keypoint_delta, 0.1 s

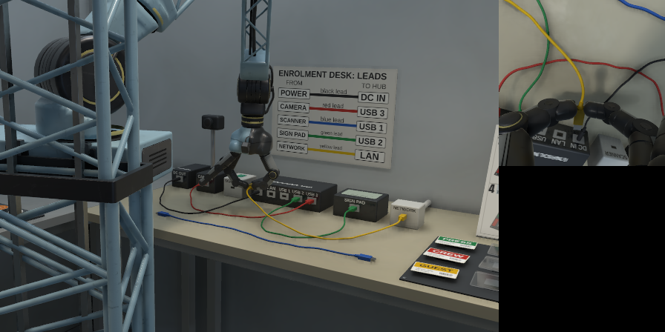R 7 349 1451, -2 100 8, -97 -4 23, 8, tips 0 -19 157, 30 126 156, 0 12 160, -30 126 155. Camera 419, 0 19 98, 100 -2 0

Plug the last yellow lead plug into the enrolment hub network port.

R516517523496499501513500504t500514493i500500500m500478487
